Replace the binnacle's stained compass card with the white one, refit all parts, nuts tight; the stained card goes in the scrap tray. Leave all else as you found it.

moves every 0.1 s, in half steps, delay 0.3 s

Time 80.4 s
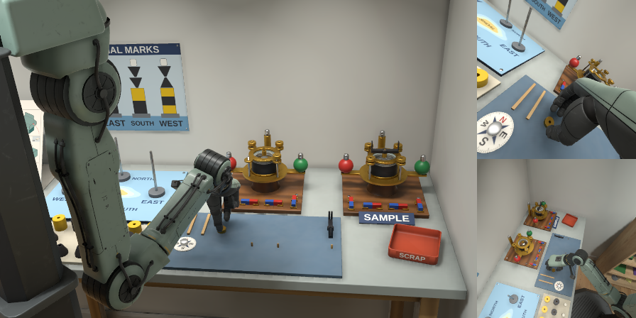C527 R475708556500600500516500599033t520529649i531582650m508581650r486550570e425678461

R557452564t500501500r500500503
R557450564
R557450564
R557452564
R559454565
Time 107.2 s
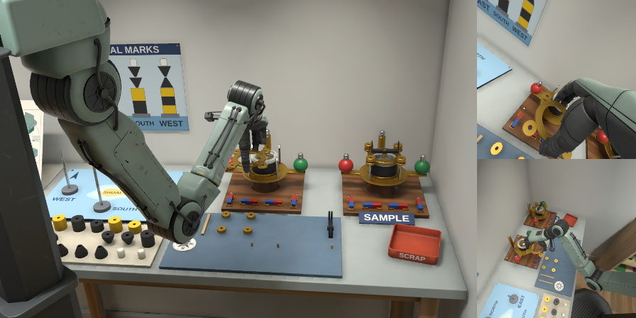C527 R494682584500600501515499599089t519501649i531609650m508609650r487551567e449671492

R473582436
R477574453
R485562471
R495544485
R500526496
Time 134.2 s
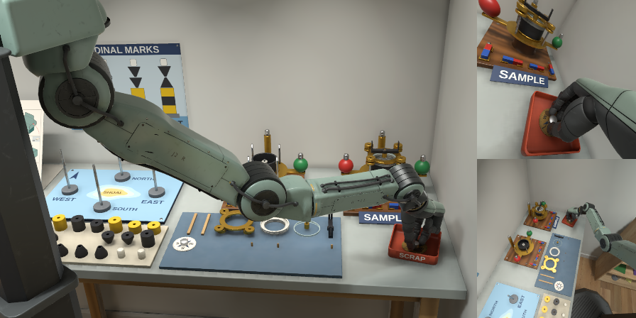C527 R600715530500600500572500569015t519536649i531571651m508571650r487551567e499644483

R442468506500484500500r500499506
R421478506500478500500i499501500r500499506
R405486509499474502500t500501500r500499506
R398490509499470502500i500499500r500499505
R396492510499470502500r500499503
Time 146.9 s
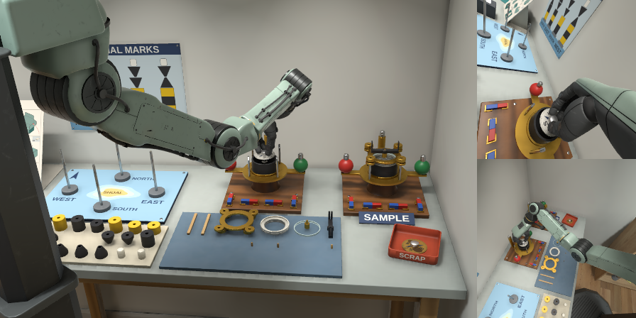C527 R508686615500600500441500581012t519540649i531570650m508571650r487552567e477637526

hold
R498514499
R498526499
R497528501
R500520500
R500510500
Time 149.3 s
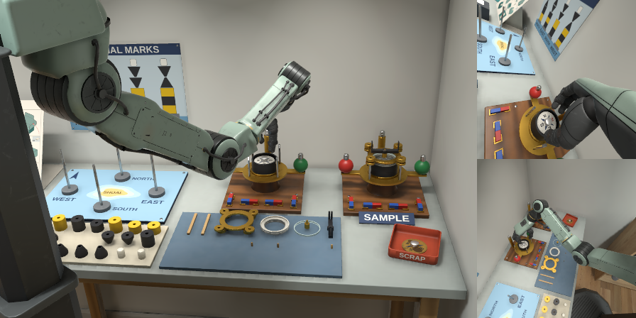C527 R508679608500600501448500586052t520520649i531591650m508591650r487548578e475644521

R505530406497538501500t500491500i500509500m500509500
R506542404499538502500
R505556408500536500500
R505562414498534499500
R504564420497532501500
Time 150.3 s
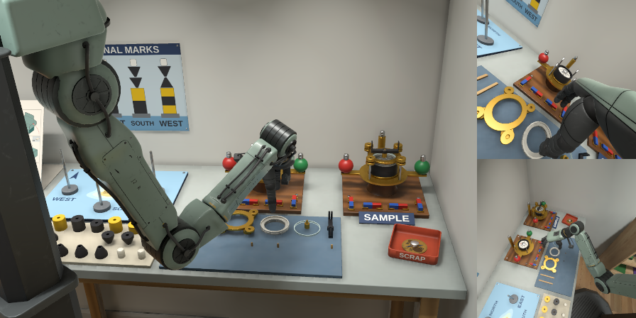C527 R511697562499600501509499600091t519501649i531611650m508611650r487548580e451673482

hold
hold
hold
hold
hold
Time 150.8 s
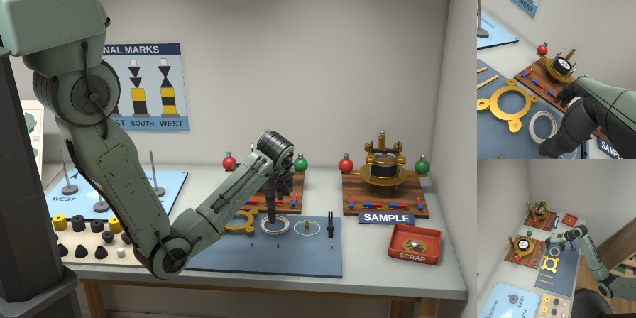C527 R511701558500600500516500599091t519501649i531611650m508611650r487548580e448675479

R500520500
R501540498
R499550497
R500548500501500498500
R500540500
R498528499
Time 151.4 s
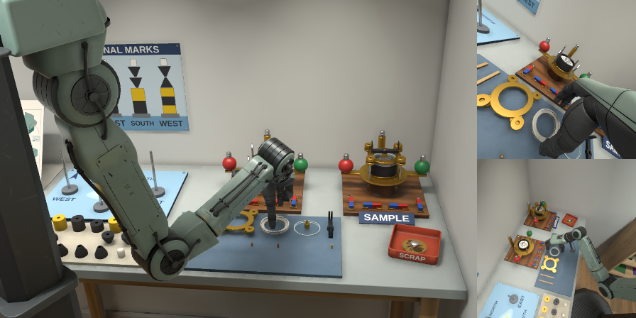C527 R511708558499600500516500599091t519501649i531611650m508611650r487548580e446675477

R500514500
hold
hold
hold
hold
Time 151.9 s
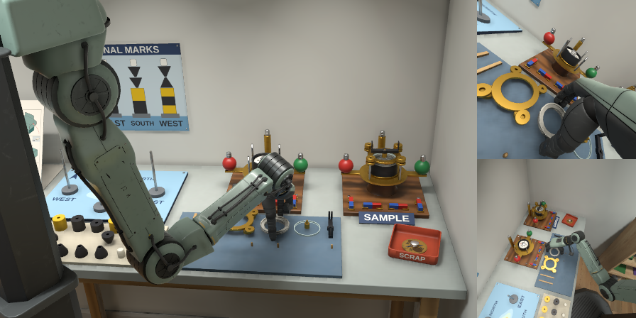C527 R511714558500600500515500599091t519501649i531611650m508611650r487548580e445676476

Rt500502500i500499500m500497500
Rt500504500i500497500m500495500
hold
Rt500504500i500497500m500495500
Rt500503500i500497500m500495500
Rt500503500m500495500
Rt500503500i500497500m500495500
Rt500503500i500497500m501500500
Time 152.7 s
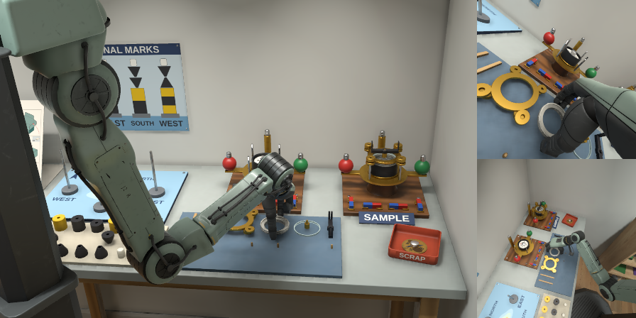C527 R511714558500600500515500599081t519505649i531607650m508605650r487548580e445676476

Rt500499500i500497500
Ri500497500m500501500
Ri500496500
hold
Rt500501500i500501500m500499500
Rt500507500i500499500m500496500r500500498
Rt500512500i499496500m500494499r500500496
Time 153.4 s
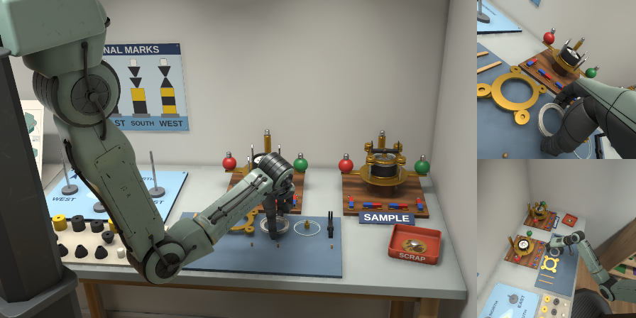C527 R511714558500600500515500599077t519506649i531601650m508603650r487548580e445676476

Rt500513500i499494500m500494499
R500488500t501513500i499493500m500493499r500500496
R500470500i500493499m500493499r500500497
R500450506r500500497
R498434516r500501497
R497430535
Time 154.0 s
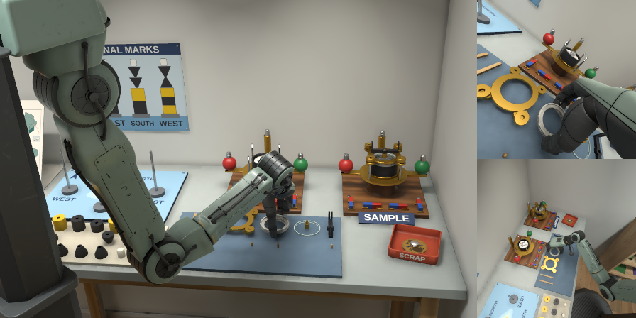C527 R511712558500600500516500599073t519508649i531601650m508601650r487549575e445676476

R497434559r500501497
R495436575
R494436579r500501497
R496438580
R495444581
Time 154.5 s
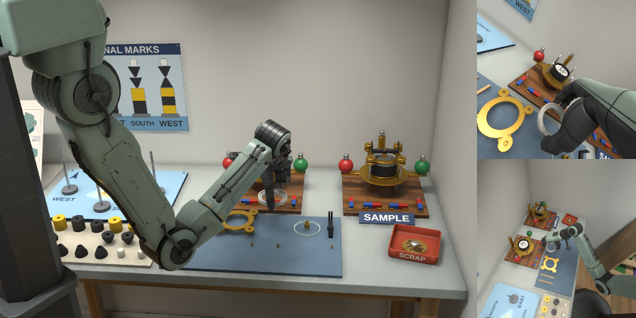C527 R511695568500600500516500599073t520508649i531600650m508600650r487550570e451673483

R495452586r500501499
R493464592
R493478598
R492490600
R495506586
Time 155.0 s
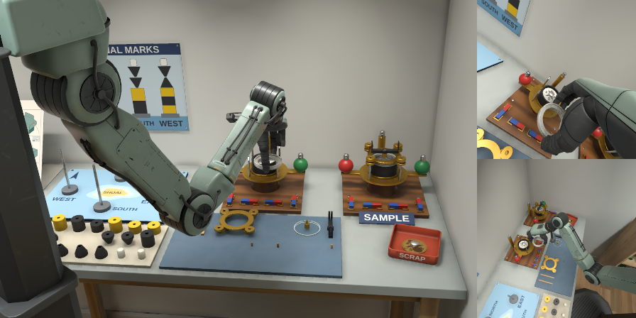C527 R509679594500600499516501599073t520508649i531600650m508600650r487551567e461662505

R497524565
R498536540
R499538515
R499526502
R501512498
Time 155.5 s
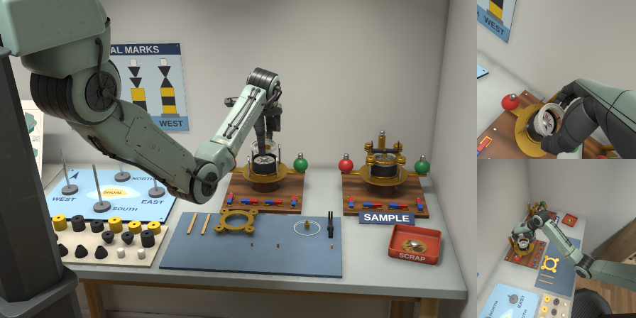C527 R508682615500600499515501599073t520508649i531600650m508600650r487551567e463654517

hold
R501502498
hold
hold
hold
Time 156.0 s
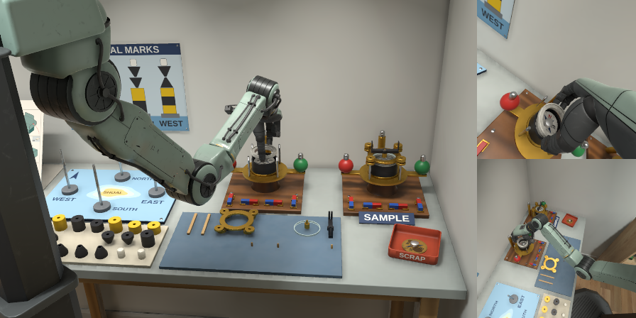C527 R508686615500600500515500599073t520508649i531600650m508600650r487551567e462655516

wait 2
R500512500
R500522500
R500522500
R500514500
R500508500
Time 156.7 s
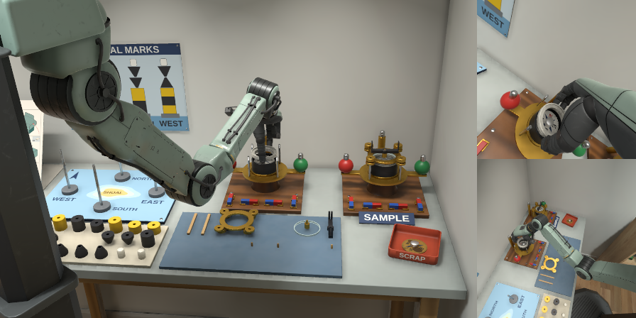C527 R508688615500600500515500599073t520508649i531600650m508600650r487551567e462655516

hold
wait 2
R500502500
hold
hold
Rt500510499i499496500m500495499
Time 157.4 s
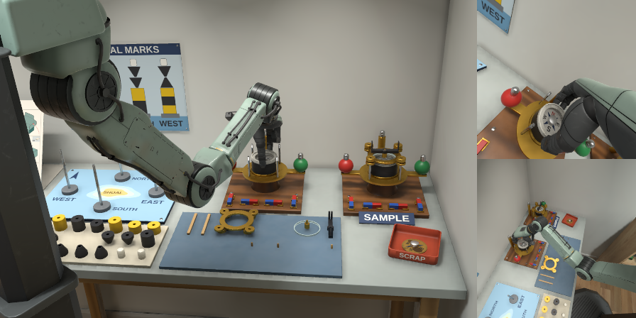C527 R508691615500600500515500599073t520508649i531600650m508600650r487551567e462656515

R500500500t500503500i500499500m500498500
Rt500499500i500501500m500501500
hold
R500496500i500501500m500501500
R500490500t500499500i500501500m500501500
R500480500t500497500i500503500m500503500
R500472500t500493500i500508500m500508500r500499503
R500470500t500495500i500508500r500497507
R500474500t500498500r500498509
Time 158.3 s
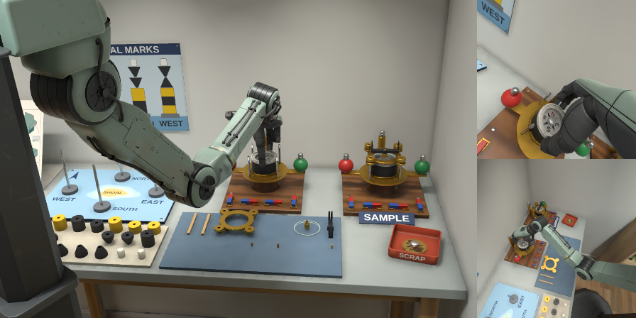C527 R508690615500600500516500599077t519506649i531602650m508602650r487551567e462656515

R500486500t500501500r500498507
R500496500r500500505
Rr500500503
hold
R501496498t500501500i499497500m500498500r500500501
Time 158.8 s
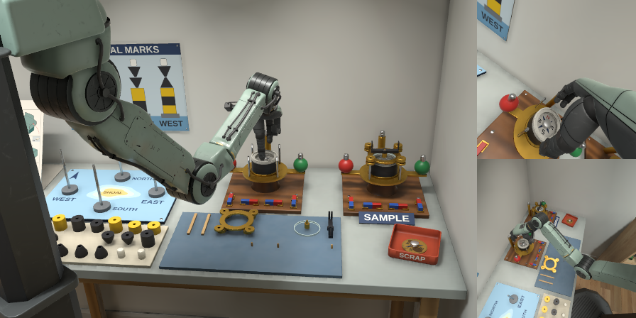C527 R508683615500600500515500599090t519501649i531610650m508610650r487549576e463654517

R503482493t500505500i499494500m500495500
R509468482t500508500i500491500m500491500
R519474454t500510500i500490500m500490500
R530488426t500511500i500489500m500489500
R536500411t500510500i500489500m500489500
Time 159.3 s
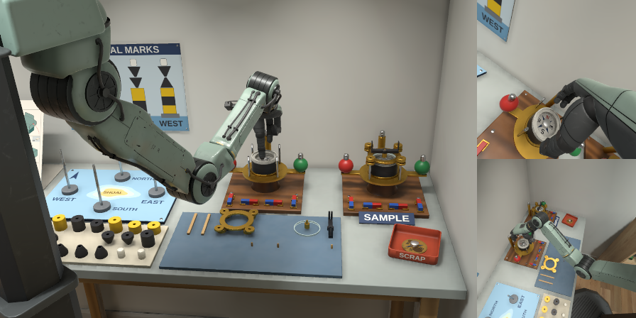C527 R508682614500600500515500599086t519503649i531608650m508608650r487549579e463654517

R539504408t500510500i500489500m500489500
R538514410t500509500i500489500m500489500
R538522412t500509500i500489500m500489500
R535532413t500510500i500495500m500495500
R534540415t500509500i500496500m500495500
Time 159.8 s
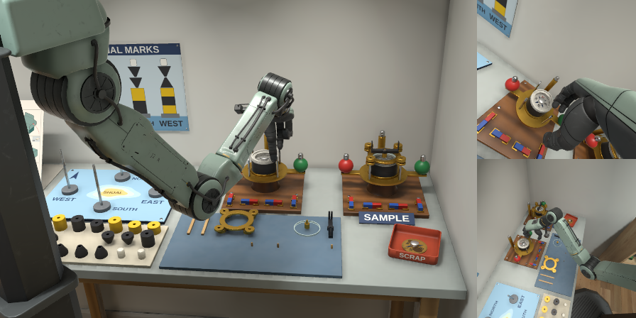C527 R517679592501600501516499599050t520520649i531589650m508589650r487549579e465661503

R533546418t500501500
R533548423t500504499i500494500m500494499r500500498
R532550427t500502500i500499500m500499500r500500501
R527546433t500504499i500499499m500499499r500500501
R520536446t500501500i500501500m500502500
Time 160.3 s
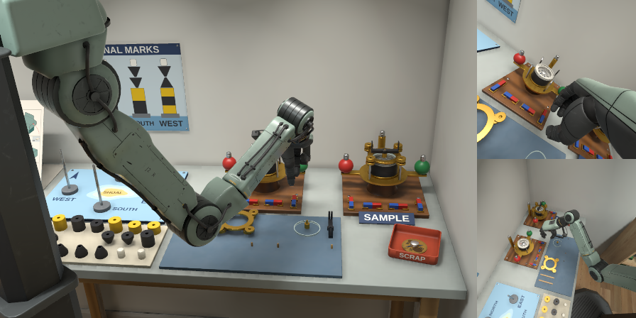C527 R526688571500600501515499599030t520531649i531580650m508580650r487549579e464666492

R514522463
R507512481m500501501
hold
hold
hold
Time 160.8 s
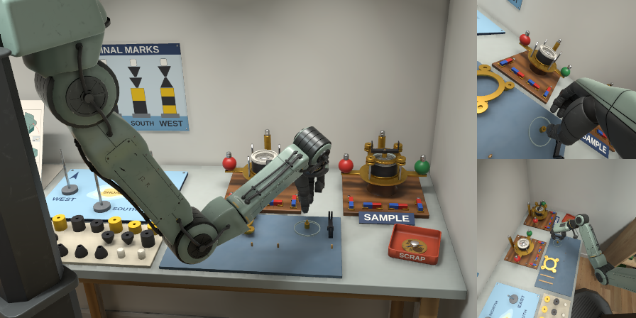C527 R532698555500600501515499599026t520534648i531578650m508578649r487549580e463669483

hold
hold
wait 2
R501520498
R501540498
R501548498
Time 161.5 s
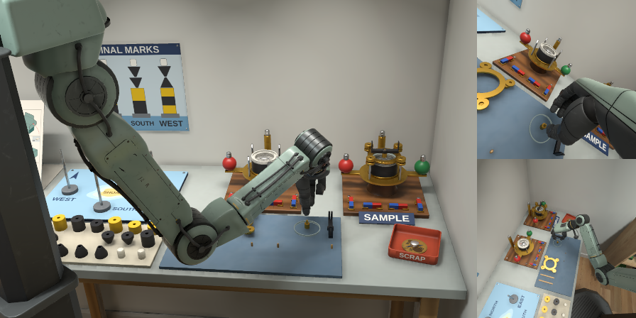C527 R533699554500600500515500599026t520533648i531578650m508579650r487549580e463669483

R501548498
R498540499500500500500
R498528499
R500514500
hold
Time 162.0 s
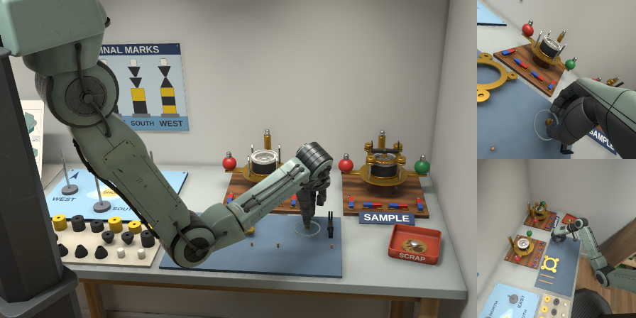C527 R533709554500600500515500599026t520533648i531578650m508579650r487549580e461670482

hold
R500500500
hold
Rt500503500i500497500m500496500
Rt500504500i500495500m500495500
Rt500504500i500495500m500494500
Rt500504500i500495500m500494500
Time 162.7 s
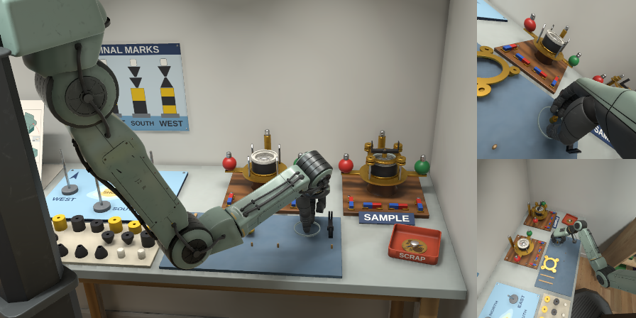C527 R533713554500600500515500599026t520533648i531578650m508579650r487549580e460671481

Rt500504500i500495500m500494500
Ri500495500m500494500
Rt499504500i500495500m500494500
Rt499504500i500495500m500494499
Rt500499500i500494500m500499499
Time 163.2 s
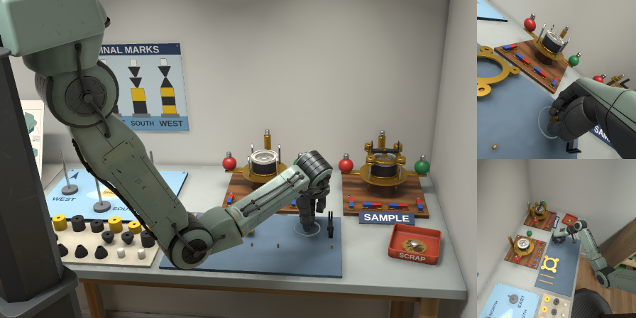C527 R533713554500600500515500599011t520540648i531570650m508569650r487549580e460671481

Rt500503499i500499499m500498499
Rt501508498i499498499m500496498r500500498
Rt501511497i499498498m500495498r500500496
R500488500
R500466500i499495499m499494498r500500496
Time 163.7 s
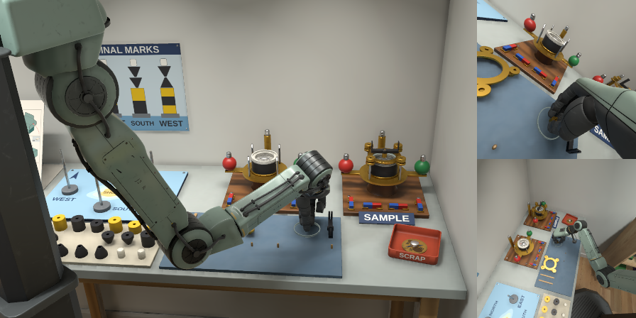C527 R533713554500600500515500599006t520541649i531565650m508566650r487549580e460671481

R497446507i499495499r500500497
R494434517t500508498r500500497
R484432537t500509498i499495498r500501497
R474438563t500510497i498494497r500501497
R465444581t501512496m500495497r500501497
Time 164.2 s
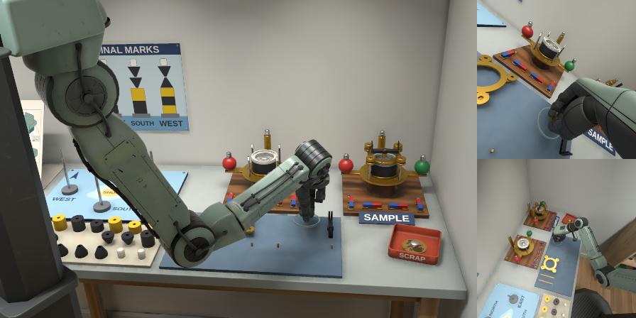C527 R532704555500600500515500599003t520543648i531566650m508564650r487549574e461670482

R463448587t501513496r500501497
R463448587t500508497i499495498m500496498r500501497
R464448585t500508498
R464452585r500501499
R462460588
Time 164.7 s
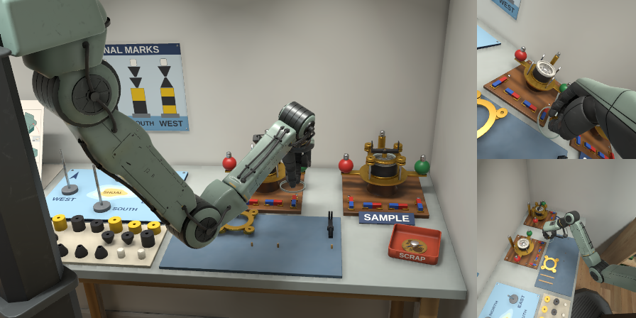C527 R523686576500600499516501599003t520543648i531566650m508564650r487550569e465665495

R461470592
R460480596
R462492590t501510497i499494498m500495498
R468506580t501512496m500494497
R477518555
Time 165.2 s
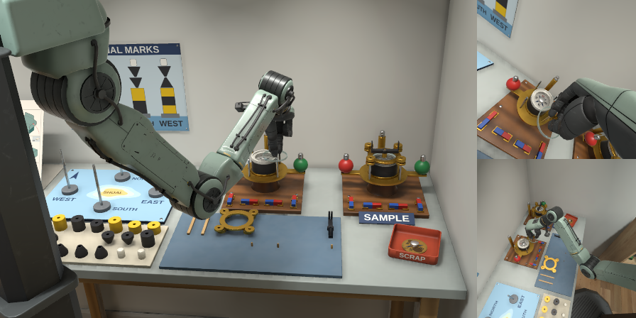C527 R514677599500600499515501599003t520543649i531566650m508564650r487551568e465658508

R489528524i498493498
R499528502
Rt500510497i498494498m499495498
Rt500508498i499495498m499496498
hold
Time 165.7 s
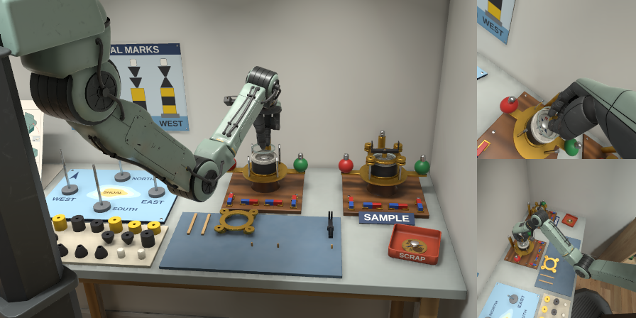C527 R507681614500600499515501599003t520543648i531566650m509564650r487551568e463653518

hold
hold
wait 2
R499512502
R500522504
R501522503
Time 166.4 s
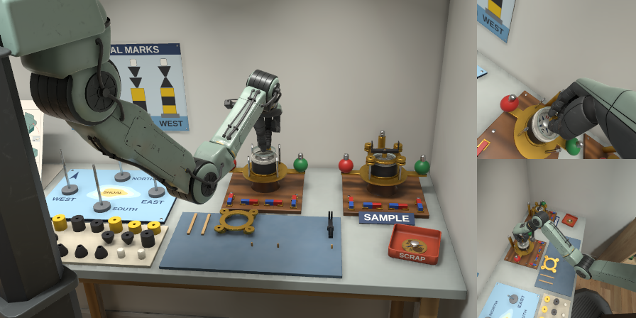C527 R508681614500600500515500599003t520543649i531566650m508564650r487551568e463654517

R500516500
R500510500
hold
hold
R500500500t500507498i499497499m500497499
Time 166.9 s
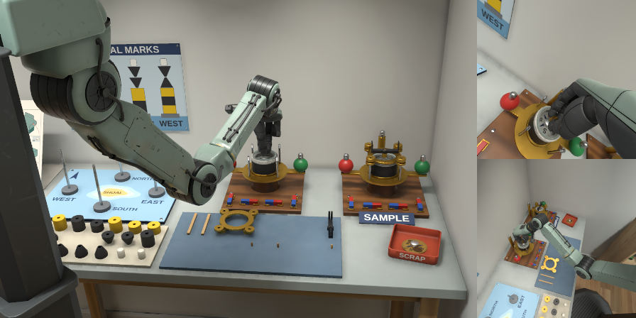C527 R508686615500600500515500599003t520543649i531566650m508564650r487551568e462655516

Rt500502500i500499500m500499500
Rt500499500i500501500m500501500
hold
R500496500t500499500i500501500m500501500
R500490500t500499500i500501500m500501500
R500478500t500497500i500503500m500503500
R498464499t500494499i500509499m500510499r500499503
R498454495t500491500i499511500m500513500r500498507
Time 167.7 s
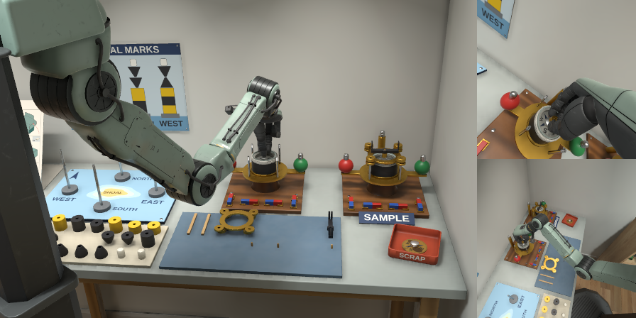C527 R508686615500600500515500599006t520541649i531567650m508566650r487551568e462655516

R494452483t500490500i499512500m500513500r500497508
R480472452t500489500i500510500m500511500r500498507
R464498420t500489500i500510500m500510500r500499505
R457510405t500489500i500511500m500511500
R458514403t500489500i500511500m500511500r500500502
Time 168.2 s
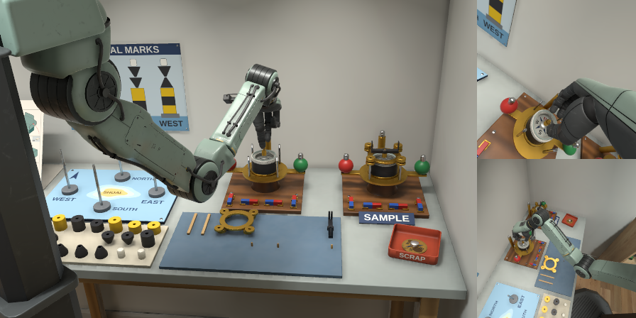C527 R506675612500600500515500599031t519530649i531581650m508581650r487549575e462656515

R460528408t500489500i500511500m500511500
R460542412t500488500i500511500m500511500
R462556419t500488500i500511500m500511500
R466566425t500489500i500511500m500511500
R468568430t500489500i500510500m500511500
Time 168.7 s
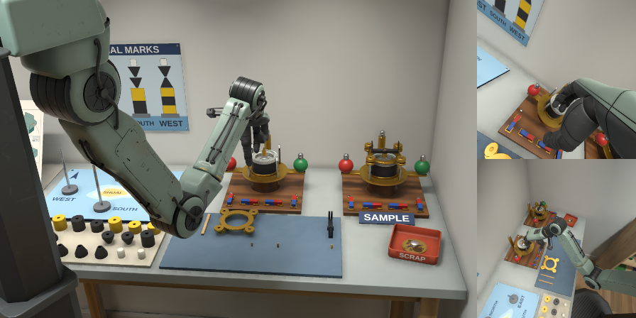C527 R496678589501600501516499599062t519515649i531596650m508596650r487548579e453667499

R472564434t500489500i500510500m500511500
R477550448t500493500i500507500m500507500
R484534464t500498500
R492518482
hold
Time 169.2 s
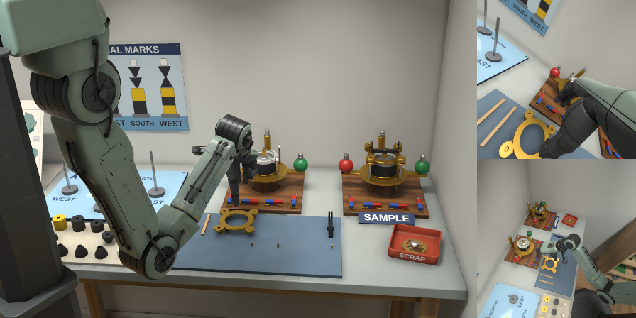C527 R486696567500600500516500599101t519495649i531615650m508615650r487548580e437677475

hold
hold
hold
hold
R500520500
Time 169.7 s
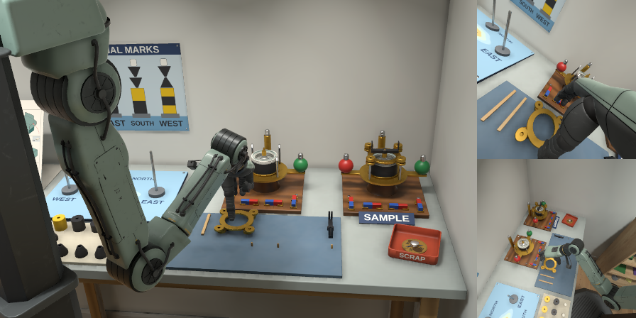C527 R485700564500600500515500599103t519495649i531617650m508617650r487548580e435677473

R502540501
R501548498
R501548498
R500540500
R500528500
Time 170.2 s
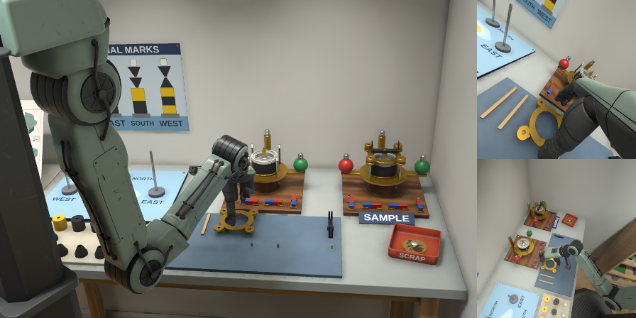C527 R485707563500600500515500599103t519495649i531617650m508617650r487548580e433678471

R500514500
R500504500
hold
hold
Rt500501500i500498500m500498500
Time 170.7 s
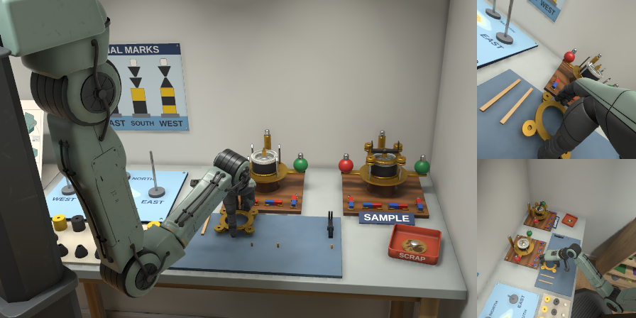C527 R485713564500600500515500599103t519495649i531617650m508617650r487548580e432678469

Rt500504500i500495500m500495500
Ri500495500
Rt500504500i500495500m500495500
Rt500504500i500495500m500495500
Rt500504500i500495500m500495500
Rt500499500i499500500m501500500
Rt500506501i500498500m500498500r500500499
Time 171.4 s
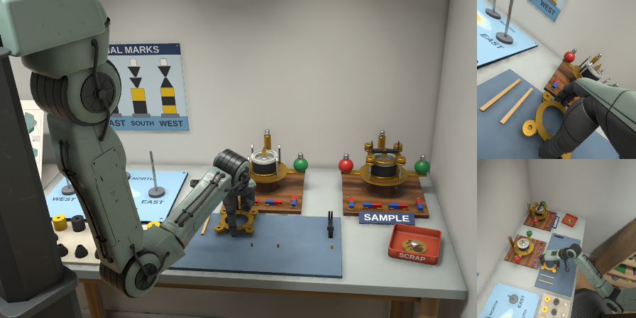C527 R485713563500600500515500599092t519499649i531610650m508610650r487548580e432678469

Rt501513502i500495501m500495500r500500497
Rt501518501i500492501m500492500r500500496
Rr500500496
R500500500i499492500r500500496
Rm500492499r500500497
Rr500501497
Rr500501497
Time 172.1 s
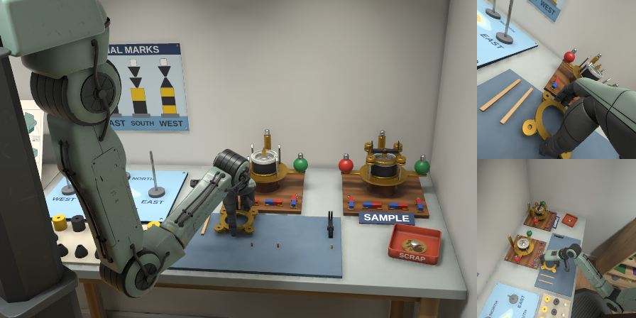C527 R485713563500600500515500599089t520501649i531609650m508609650r487548575e432678469

hold
R500492500t500515501r500501497
R500484500
R500466500
R502450505r500502499
